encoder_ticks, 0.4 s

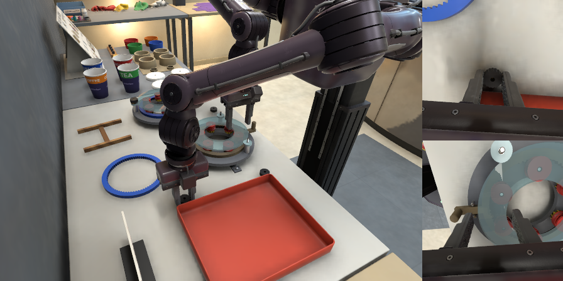R joints 110 12 -110 119 -67 9 106, 335 -5 80, 0 0 -100, 100 0 0, 58. L joints 100 19 -126 71 -62 19 53, 583 161 16, 0 0 -100, -100 0 0, 26. Torso joints 716. Base. Camera 719 587 519, -35 -73 -59, -90 43 1
3296,2187,794,3404,1284,2154,3248,58,3189,2267,616,2850,1343,2270,2651,26,716,0,0,2048

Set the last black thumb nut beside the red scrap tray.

3279,2182,780,3398,1292,2132,3245,58,3188,2267,616,2850,1344,2268,2651,9,717,0,0,2048
